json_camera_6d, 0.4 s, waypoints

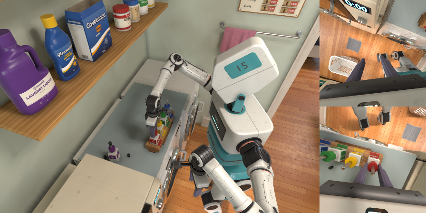R -34 158 1218, 2 71 70, -25 69 -68, 37. L 154 355 889, 1 71 71, -14 -70 70, 60. Base. Camera 1121, -1 -71 -71
{"right": {"position": [-0.034, 0.158, 1.218], "rotation": [0.969, 0.164, -0.188, -0.248, 0.685, -0.684], "gripper": 0.037}, "left": {"position": [0.154, 0.355, 0.889], "rotation": [-0.990, 0.109, -0.089, -0.140, -0.701, 0.700], "gripper": 0.060}, "base": [0.000, 0.000, 0.000]}

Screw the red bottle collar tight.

{"right": {"position": [-0.034, 0.159, 1.218], "rotation": [0.374, 0.654, -0.658, -0.927, 0.275, -0.254], "gripper": 0.033}, "left": {"position": [0.154, 0.355, 0.889], "rotation": [-0.990, 0.108, -0.090, -0.140, -0.701, 0.700], "gripper": 0.060}, "base": [0.000, 0.000, 0.000]}
